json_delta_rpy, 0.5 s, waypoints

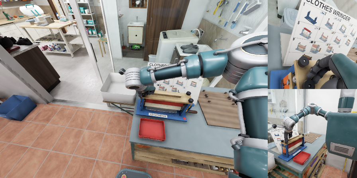R 510 4 198, 1 2 -100, 79 -61 -1, 29, tips 15 25 124, 24 69 125, 6 68 125, -10 40 66, -22 39 60. Base. Camera 134 10 634, 69 10 -72, 14 -99 0

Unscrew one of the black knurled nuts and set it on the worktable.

{"arm": {"position": {"x": -0.5, "y": 0.6, "z": -1.3}, "rotation": {"roll": -0.7, "pitch": 1.2, "yaw": -42.5}, "thumb": {"thumb_x": -0.1, "thumb_y": 0.2, "thumb_z": 0.0}, "index": {"index_x": 0.0, "index_y": -0.2, "index_z": 0.0}, "middle": {"middle_x": -0.1, "middle_y": 0.7, "middle_z": -0.3}, "ring": {"ring_x": -0.1, "ring_y": -0.7, "ring_z": -0.5}, "little": {"little_x": 0.2, "little_y": 0.0, "little_z": 0.0}}, "base": {"forward": 0.0, "left": 0.1, "turn_left": 0.0}}
